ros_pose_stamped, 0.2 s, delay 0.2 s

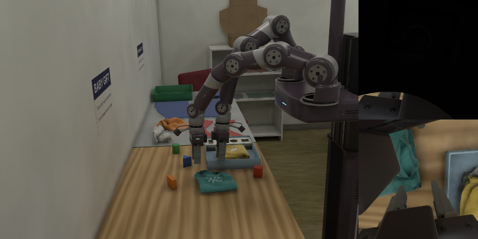R 396 -55 91, 8 15 -99, 9 -99 -14, 48. L 505 -38 93, 4 5 -100, -12 99 5, 48. Base. Camera 521 1457 734, 3 -96 -29, -100 -2 -5
right_pose: {position: {x: 0.3957, y: -0.0555, z: 0.0906}, orientation: {x: -0.996, y: -0.041, z: -0.045, w: 0.072}}
right_gripper: {position: 0.0480}
left_pose: {position: {x: 0.5047, y: -0.0377, z: 0.0926}, orientation: {x: -0.059, y: 0.998, z: 0.024, w: 0.020}}
left_gripper: {position: 0.0476}
base: {forward: 0.0000, left: 0.0000, turn_left: 0.000}

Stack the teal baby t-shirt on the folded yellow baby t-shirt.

right_pose: {position: {x: 0.3935, y: -0.0522, z: 0.0850}, orientation: {x: -0.996, y: -0.041, z: -0.041, w: 0.072}}
left_pose: {position: {x: 0.5026, y: -0.0364, z: 0.0878}, orientation: {x: -0.058, y: 0.998, z: 0.034, w: 0.016}}
base: {forward: 0.0000, left: 0.0002, turn_left: 0.000}
